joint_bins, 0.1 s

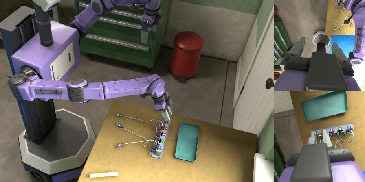R joints 104 -5 74 32 -54 -85 52, 720 -6 123, 40 7 -91, 17 -98 0, 25. L joints 149 -3 18 33 62 -159 83, 521 156 424, 0 0 -100, 0 -100 0, 94. Torso joints 568. Camera 959 -1032 1407, -25 63 -73, 90 43 6

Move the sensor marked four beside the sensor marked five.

129 139 126 137 128 131 124 0 129 128 128 129 127 129 126 255 128
